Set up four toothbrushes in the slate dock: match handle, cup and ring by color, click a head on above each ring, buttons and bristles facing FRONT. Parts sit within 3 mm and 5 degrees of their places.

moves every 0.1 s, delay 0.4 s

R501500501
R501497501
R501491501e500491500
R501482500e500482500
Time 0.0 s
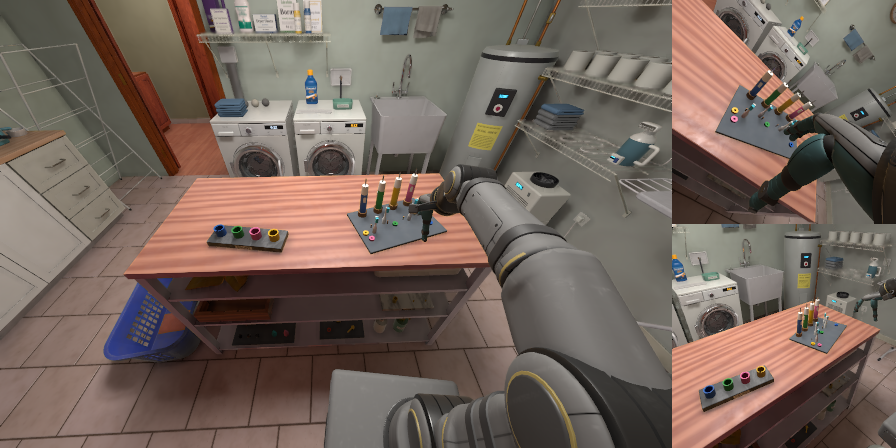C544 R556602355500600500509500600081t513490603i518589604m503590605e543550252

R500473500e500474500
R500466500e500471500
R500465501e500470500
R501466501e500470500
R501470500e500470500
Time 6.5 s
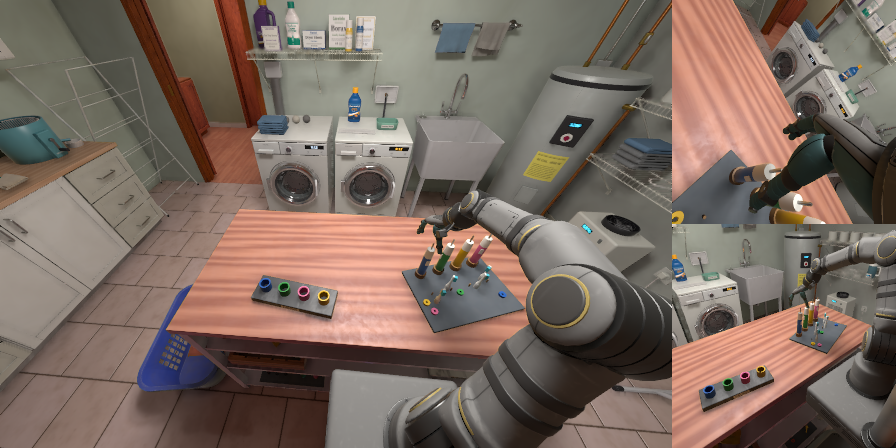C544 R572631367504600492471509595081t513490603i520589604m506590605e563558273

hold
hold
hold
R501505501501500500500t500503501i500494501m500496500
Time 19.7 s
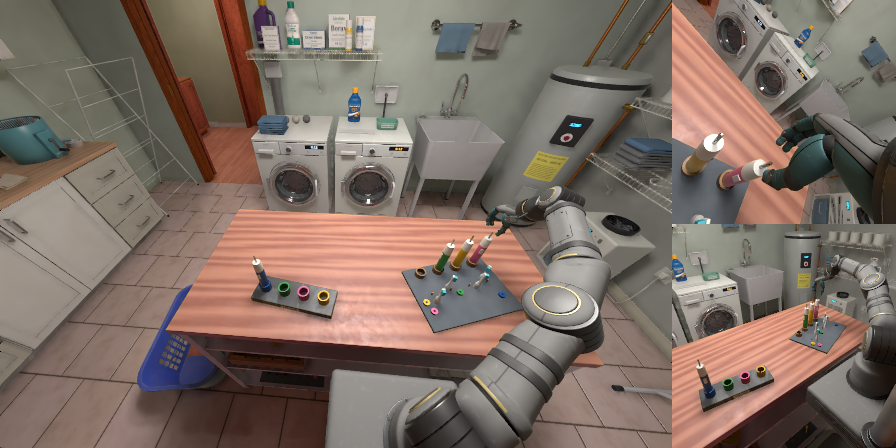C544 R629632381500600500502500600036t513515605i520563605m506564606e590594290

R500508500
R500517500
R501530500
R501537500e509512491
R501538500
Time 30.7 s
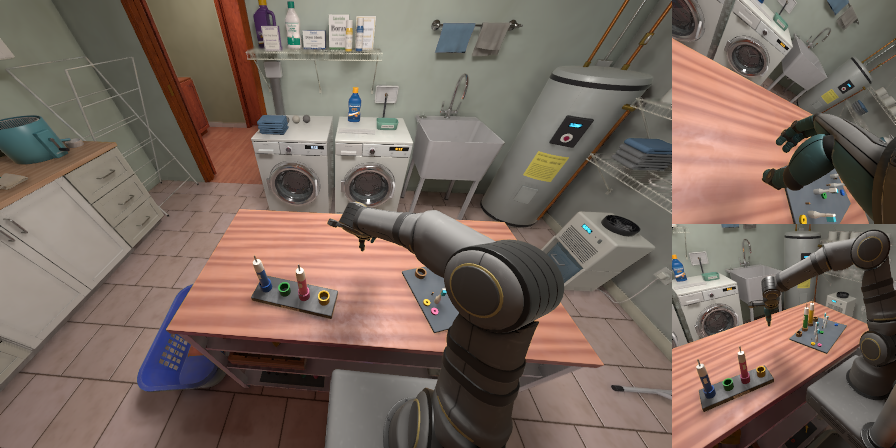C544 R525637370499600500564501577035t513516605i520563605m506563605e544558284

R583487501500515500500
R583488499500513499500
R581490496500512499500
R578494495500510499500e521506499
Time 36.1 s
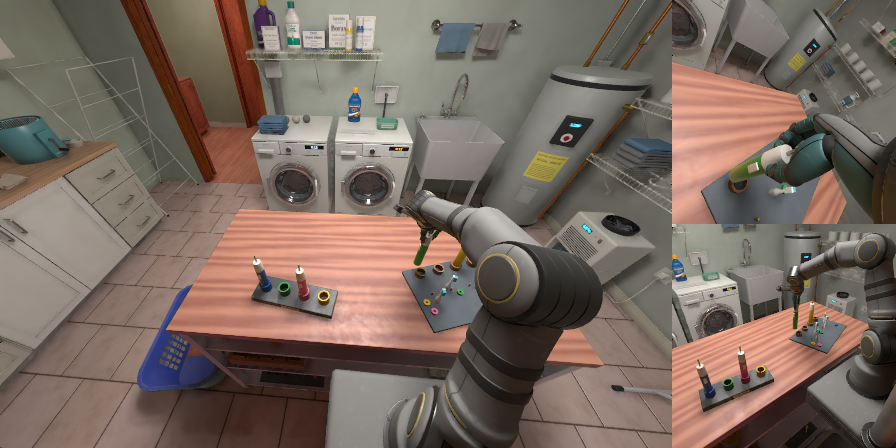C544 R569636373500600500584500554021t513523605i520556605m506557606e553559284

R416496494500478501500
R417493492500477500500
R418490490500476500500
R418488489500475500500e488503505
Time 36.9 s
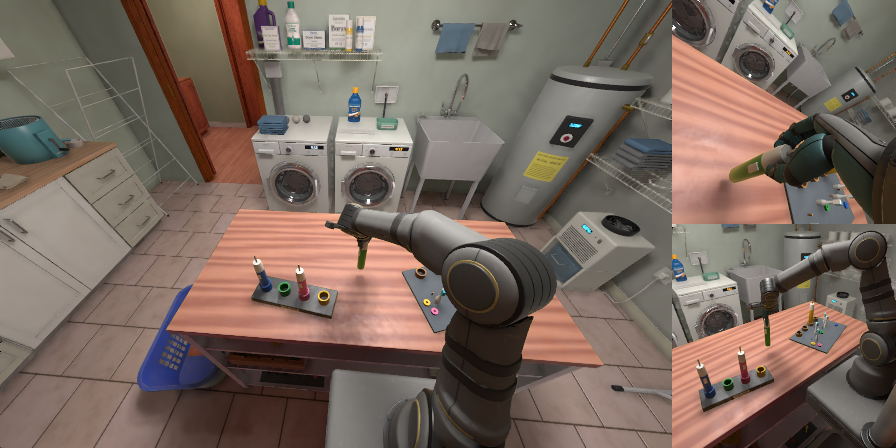C544 R517638370501600500553499585021t513523605i520556605m506557606e543559285

R425491474500467500500
R427493472500466500500
R431496470500467501500e491507510
R436499470500468501500
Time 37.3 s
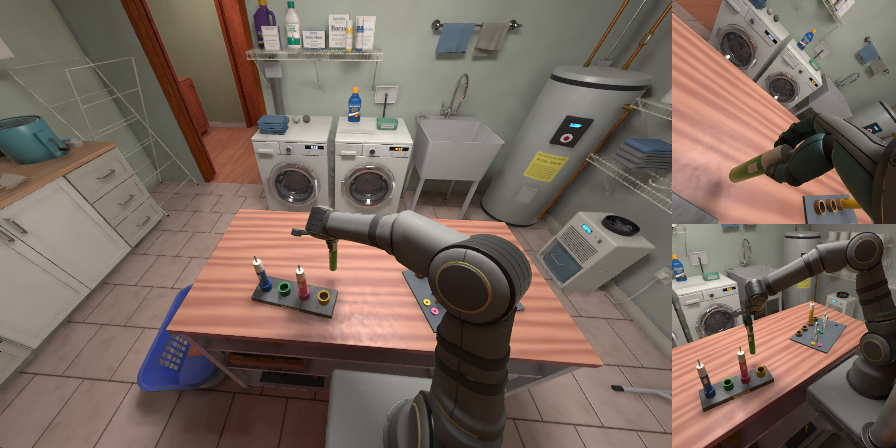C543 R496631368501600500527500596021t513523605i520556605m506557606e542556289

R449503473500473501500
R462506479500479501500
R478505487500487501500t499506499
R489503493
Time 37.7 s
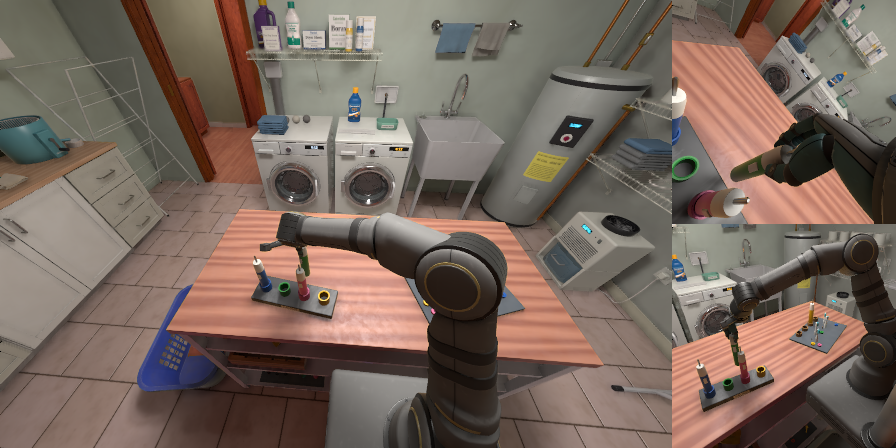C543 R473629360501600500492500600021t513522605i520556605m505556605e539558291

hold
hold
hold
hold
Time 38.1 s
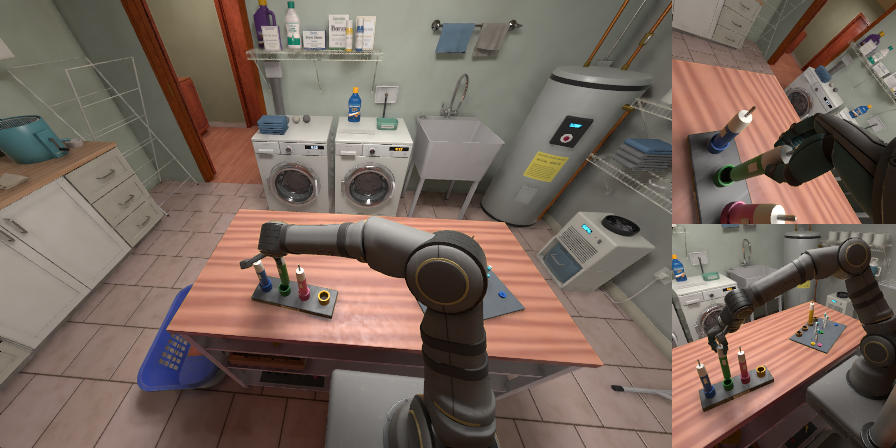C543 R459630353500600501468499595021t513522605i520556605m505556605e537560294

hold
hold
R502499501
hold
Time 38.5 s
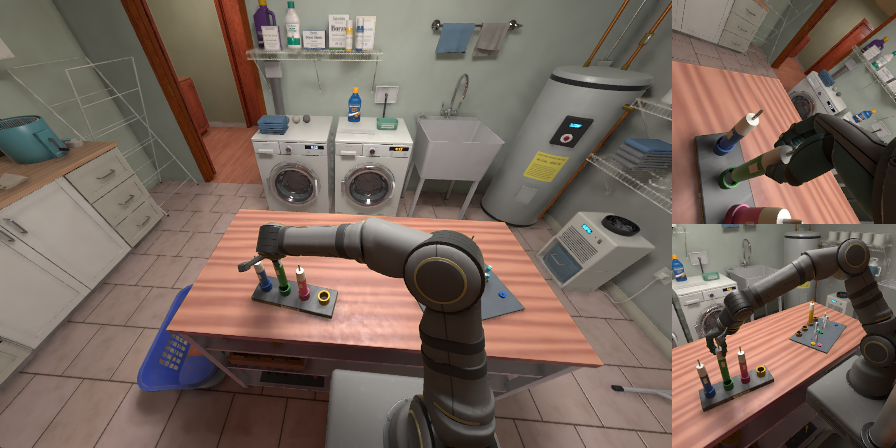C543 R457631352500600501465499594021t512522605i520556605m505556605e536560294

hold
R501500500498499499500
R501502499497499499500
R501504499
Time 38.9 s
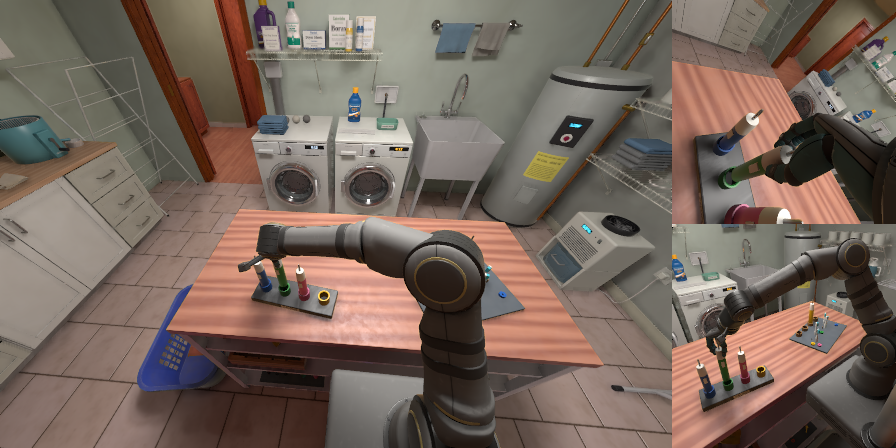C543 R457631352500600501466499594021t512522605i520556605m505556605e536560294

R501505499
R501507499
R501510500
R501516500
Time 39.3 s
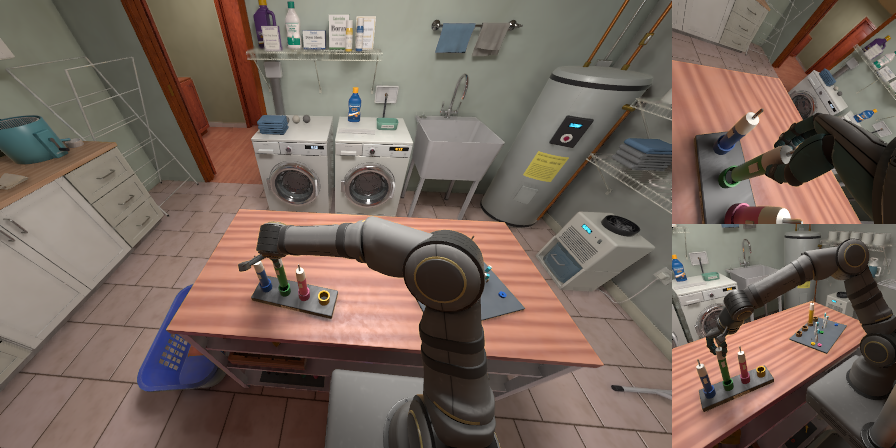C543 R458631352500600499465501594021t512522605i520556605m505556605e536560295

R501521500
R501523500
R501520500
R501513500
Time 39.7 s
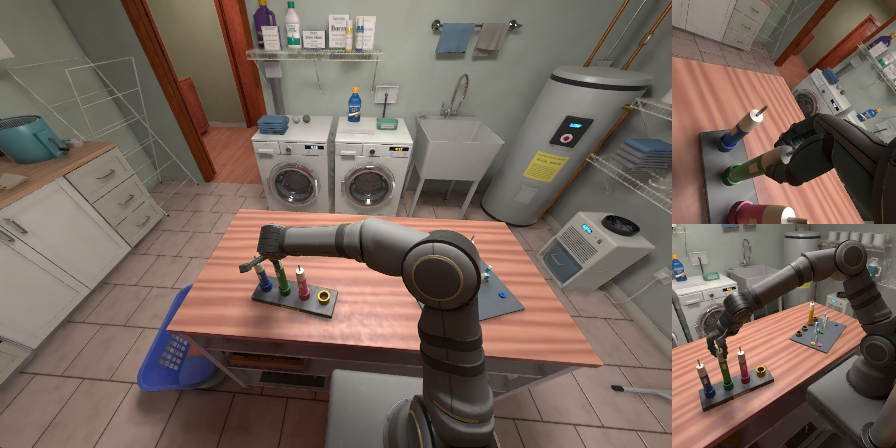C543 R458633352501600498465502594021t512522605i520556605m505556605e536561296

hold
Rm500498500
hold
R501500500
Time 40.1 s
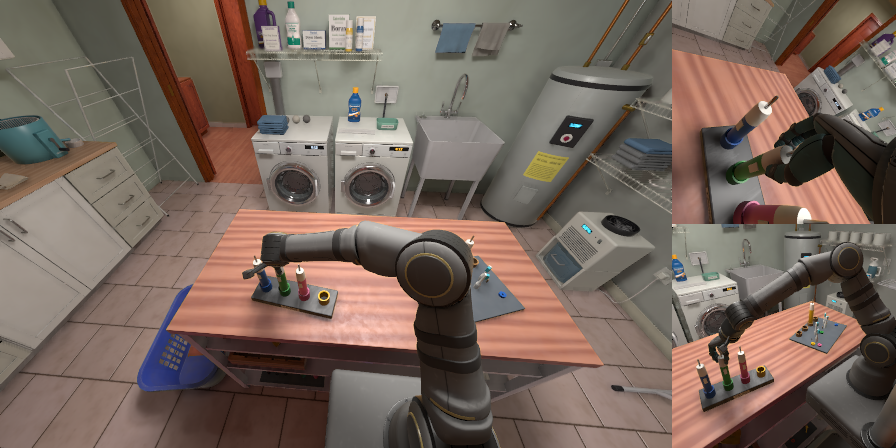C543 R458640352501600498465502594021t512522605i520556605m505556605e535562297

hold
hold
Rt499504499i500498500
Rt500501500i500499500m500499500
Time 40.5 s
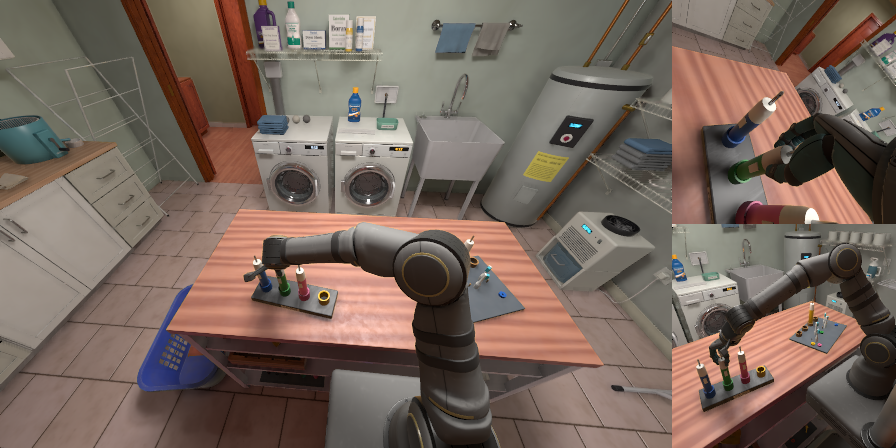C543 R458642352501600498465502594021t512523605i520556605m505557605e534563298

Rt500499500i500501500m500501500
Rt500499500m500502500
Rt500498500i500502500m500502500
Rt500497500i500503500m500503500
Rt500496500i500504500m500504500
Rm500503500
Rt501498500m500501500
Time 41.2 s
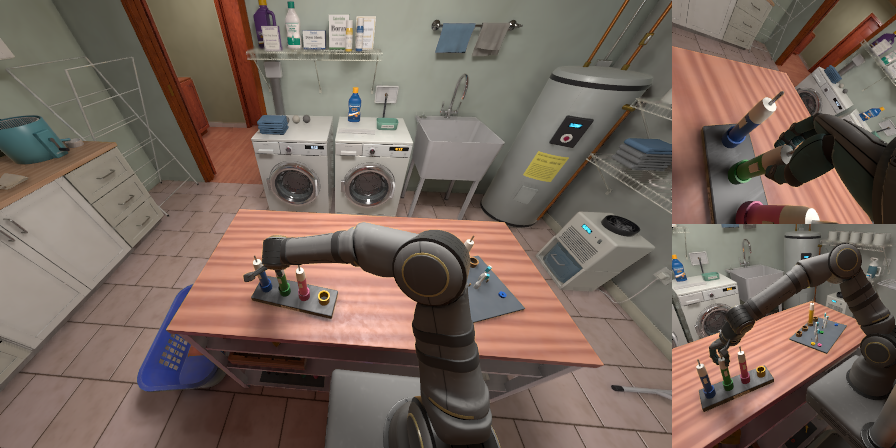C543 R457642352501600498465502594024t512521605i520557605m505558606e534563298

hold
R501497500t501498500i500501500m500501500
R502486501i500502500
R504471502500501500500
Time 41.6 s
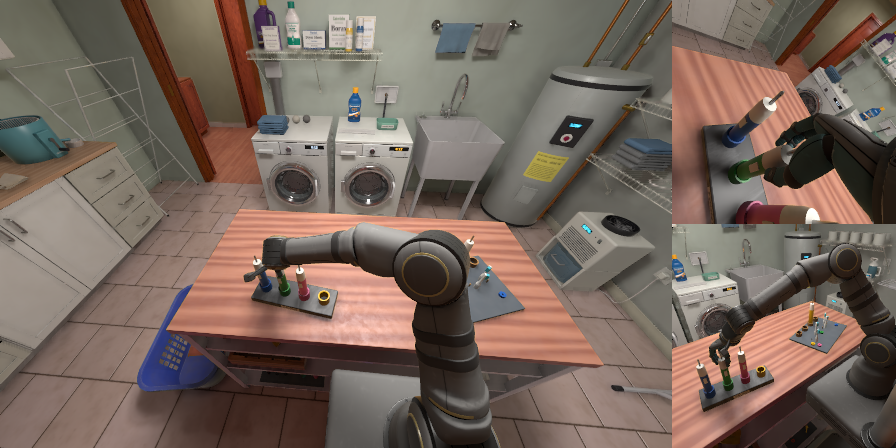C543 R457642352501600498465502594032t512517605i520561605m505562606e534563298

R510454506500505500500e511490488
R518443510500509500500e513487485
R531444517500516500500e514487483
R543450524500522500500
R554462528500528500500
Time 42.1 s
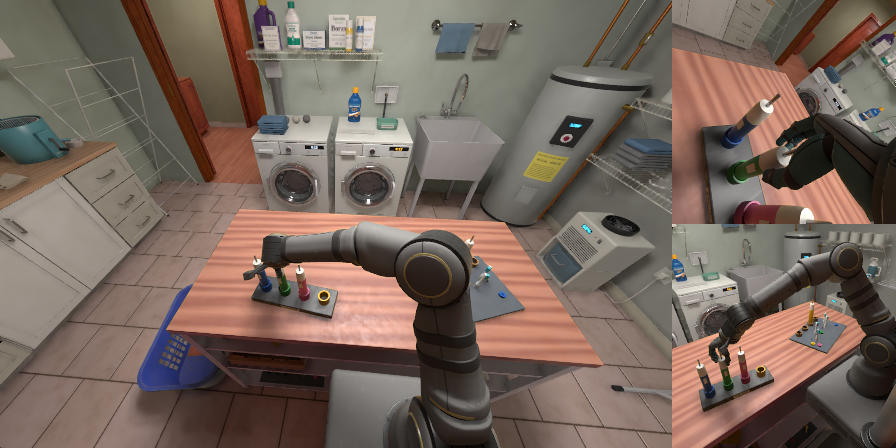C543 R458639352501600498465502594035t513516605i520563605m505563606e535562297

R562473531500532500500
R567484530501535500500
R570492529501536500500
R572497526501536500500
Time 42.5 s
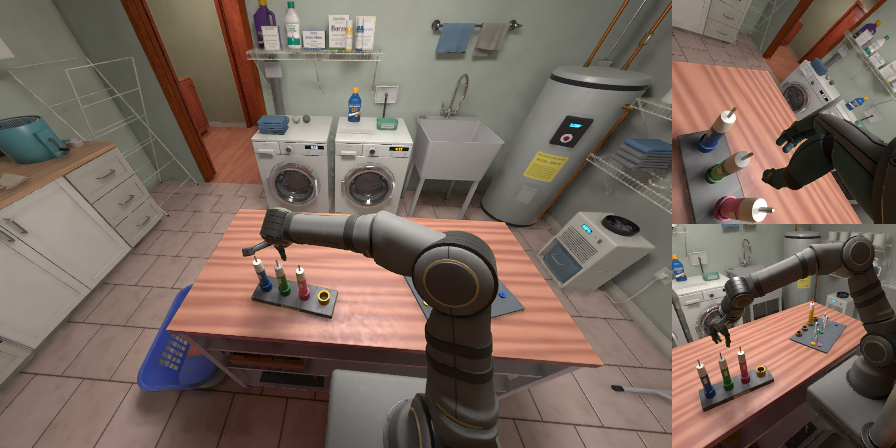C543 R465622356500600498478502598035t513516605i520563605m505563606e539558292

R574500523500536500500
R575503519500536499500e510499499
R577504516500536499500e511500501
R577505513501535499500
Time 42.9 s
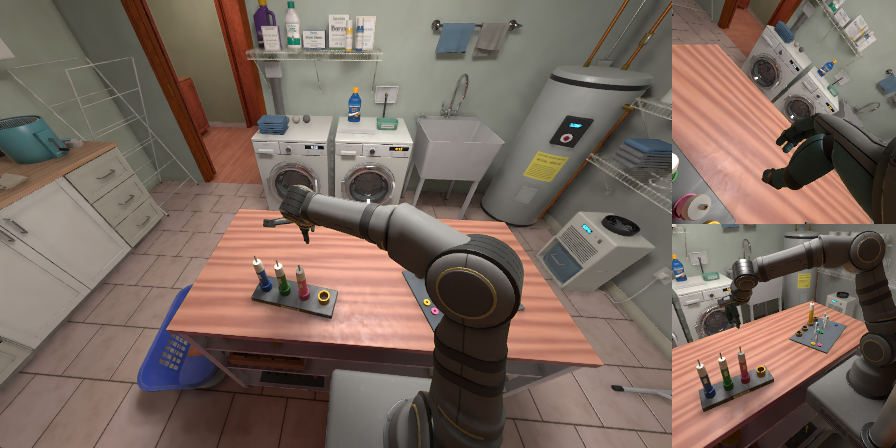C543 R484616365499600498513502599035t513516605i520563605m505563606e541555288

R578506511501535499500
R579506508500534499500
R579506507500533500500
R579507505500533500500
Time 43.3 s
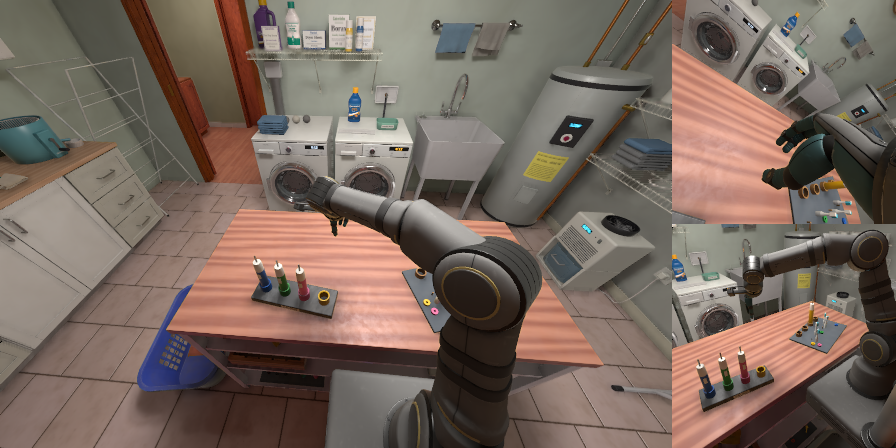C543 R506616372499600499549502587035t513516605i520563605m505563606e544555287

R579507504500532500500
R580508503500532499500e517509511
R581507503500531499500
R581508503500530499500
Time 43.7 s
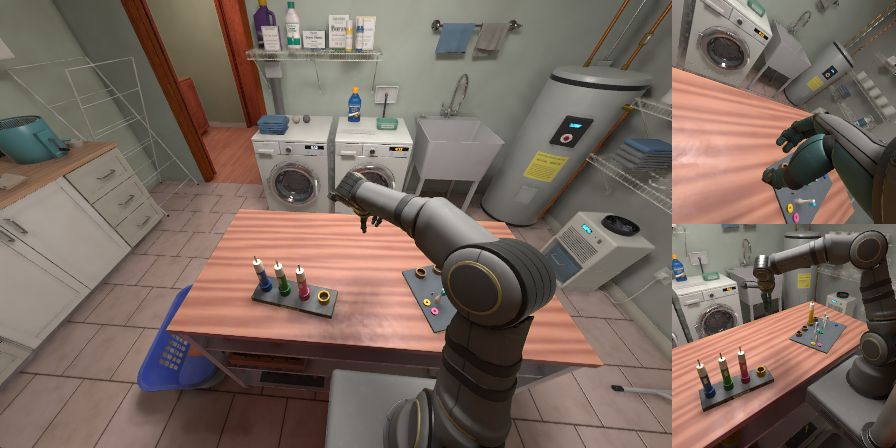C543 R530618375499600500577501564035t513516605i520563605m505563606e547555287

R581507503500530499500
R581507503500529499500
R582507504500528499500
R582508504500527499500
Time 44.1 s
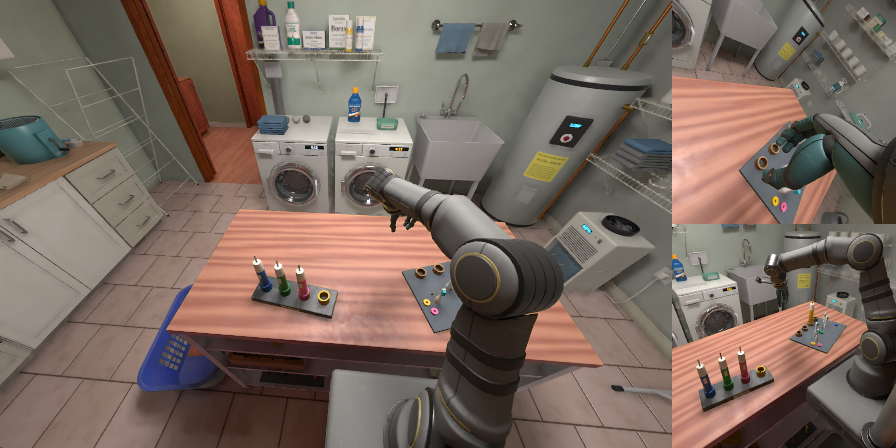C544 R551624374499600500594501535035t513516605i520563605m505563606e548561288

R582508505500527499500
R579509505500526499500e525542530
R575510505500524499500
R562512504500520500500
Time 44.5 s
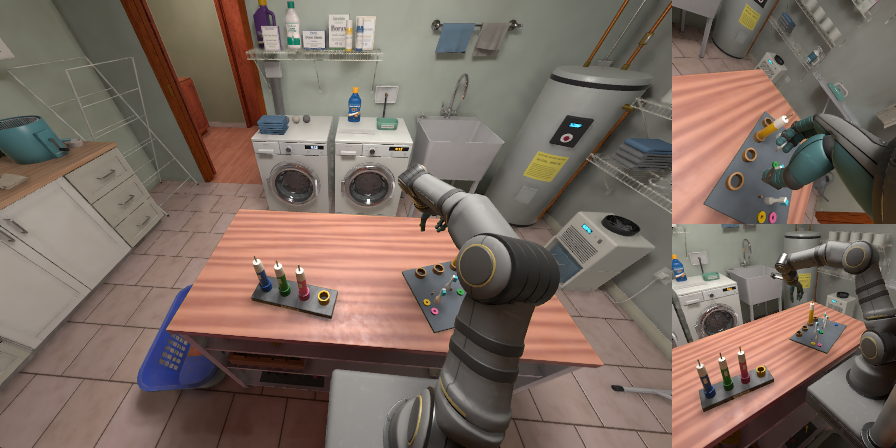C544 R576626375499600500600501504035t513516605i520563605m505563606e554566293

R548513502501515500500
R529510501501509499500
hold
hold
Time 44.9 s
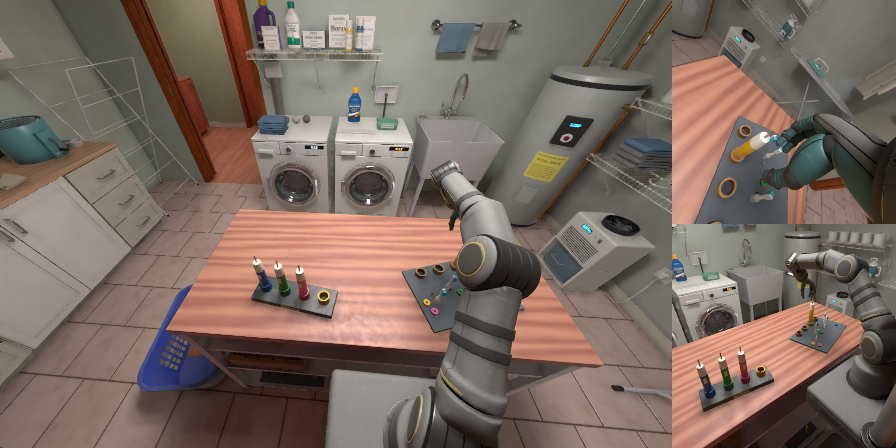C544 R600629376500600500597500477035t513516605i520563605m505563606e561578302

hold
R501499501500500500500
hold
hold
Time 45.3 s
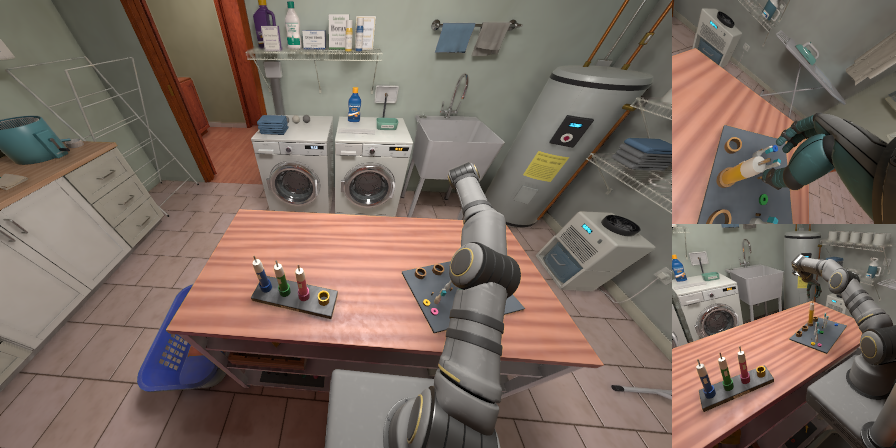C544 R612632377500600500593500464035t513516605i520563605m505563606e564589308

R500500500
hold
hold
R500508499
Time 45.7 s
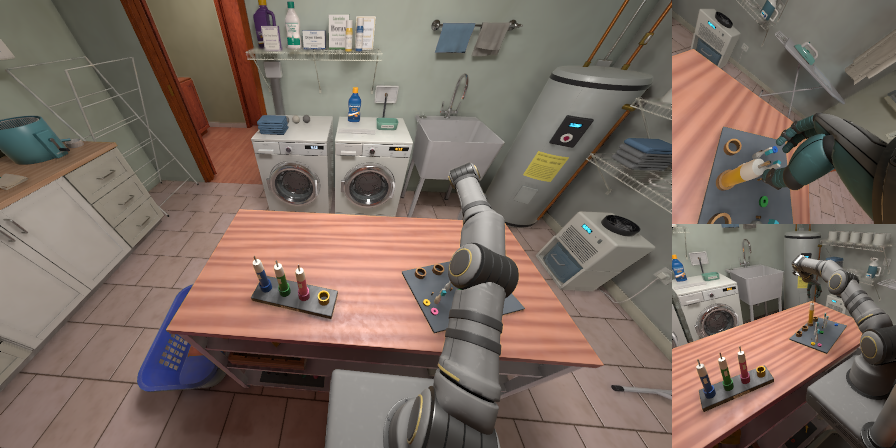C544 R612632377500600500593500464035t513516605i520563605m505563606e564590309

R500517499
R500530499
R500537499
R500538499
R500533500t500505500i500497500m500496500
